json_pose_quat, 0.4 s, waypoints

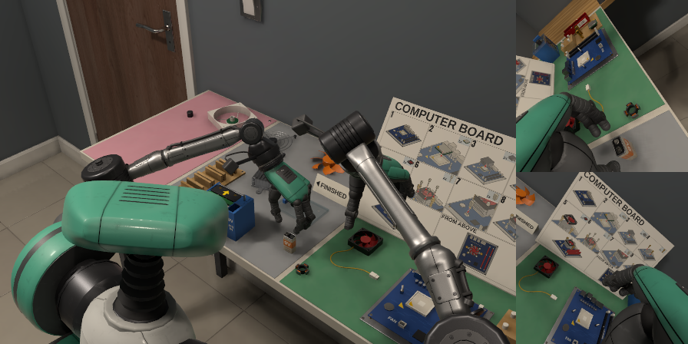R 502 -103 279, -1 0 -100, 100 0 -1, 96, tips 15 -12 123, 21 106 124, 4 106 125, -13 107 122, -28 104 102. L 550 130 79, 1 0 -100, -13 99 0, 39, tips 15 -20 124, 24 -73 125, 6 -74 125, -10 -40 66, -21 -39 60. Base. Camera -165 -515 901, 57 59 -58, 70 -71 -3
{"right": {"position": [0.502, -0.103, 0.279], "rotation": [0.002, -0.707, -0.708, 0.003], "gripper": 0.096, "thumb": [0.015, -0.012, 0.123], "index": [0.021, 0.106, 0.124], "middle": [0.004, 0.106, 0.125], "ring": [-0.013, 0.107, 0.122], "little": [-0.028, 0.104, 0.102]}, "left": {"position": [0.550, 0.130, 0.079], "rotation": [0.004, -0.064, 0.998, 0.000], "gripper": 0.039, "thumb": [0.015, -0.020, 0.124], "index": [0.024, -0.073, 0.125], "middle": [0.006, -0.074, 0.125], "ring": [-0.010, -0.040, 0.066], "little": [-0.021, -0.039, 0.060]}, "base": [0.000, 0.000, 0.000]}

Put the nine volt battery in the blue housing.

{"right": {"position": [0.501, -0.103, 0.279]}, "left": {"position": [0.548, 0.125, 0.052], "rotation": [0.005, -0.047, 0.999, -0.001], "gripper": 0.038, "ring": [-0.010, -0.041, 0.066]}}
